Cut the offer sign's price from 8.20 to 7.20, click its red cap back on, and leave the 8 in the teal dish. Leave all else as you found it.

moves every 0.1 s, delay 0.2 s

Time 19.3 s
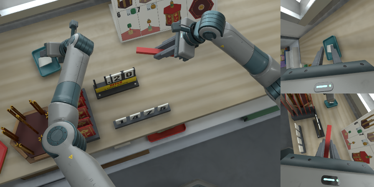C570 R516784393443582506510500599018e620773357 L414805404438574526579557523030e447738301

L545468476495521491500
L546473475495523490500
L547478474495523490500
L549481473495523490500
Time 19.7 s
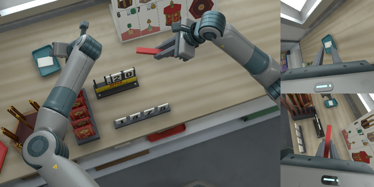C570 R516784393443582506510500599018e620773357 L428793397448579533585553507030e435733292

L552486471494524490500
L555489469494524490500
L559492467494524490500e488503482
L563494464494524490500
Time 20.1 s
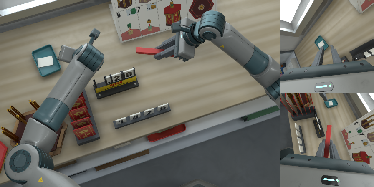C570 R516784393443582506510500599018e620773357 L443788389466585540588543482030e428731284

L565497462494524490500
L565498462495524490500
L565501461495524489500
L565502461495524489500
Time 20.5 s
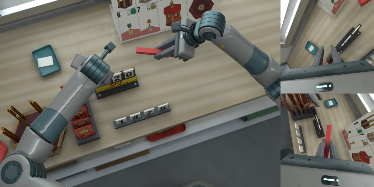C570 R516784393443582506510500599018e620773357 L462786378486590541584533457030e425732279

L562503462494524489500
L559503464494524490500
L555504467494524490500
L552505469495524490500
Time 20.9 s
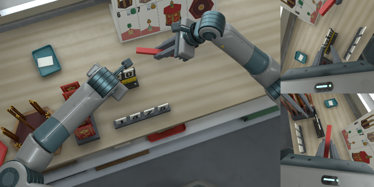C570 R516784393443582506510500599018e620773357 L482787366506593537573521435030e424734276

L551508468495524489500
L550510468495524490500
L543516472495522490500
L533520478496519492500
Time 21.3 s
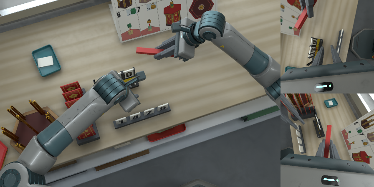C570 R516784393443582506510500599018e620773357 L499789356525593528555510417030e425738276

L520523486496516493500
L511521492497512495500
L505514496
L503507498499504498500
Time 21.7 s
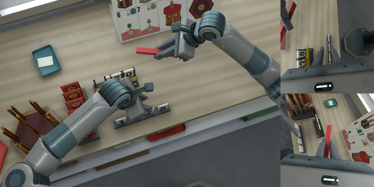C570 R516784393443582506510500599018e620773357 L509796349537591517537502407030e427743276

hold
hold
hold
hold
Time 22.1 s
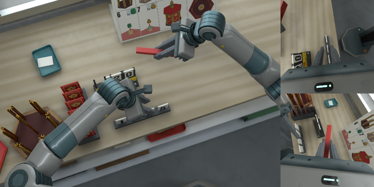C570 R516784393443582506510500599018e620773357 L510799349540591513532500405030e427744276

hold
L501507499
L501516499
L502524499
L503528500e504511499
L503525500501499500500e504510499
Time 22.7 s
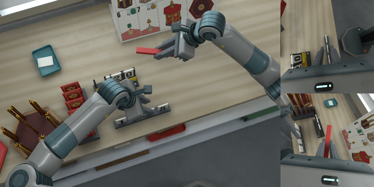C570 R516784393443582506510500599018e620773357 L510802349540591513532499405030e428746275

L502521500e504509499
L501513500
hold
hold
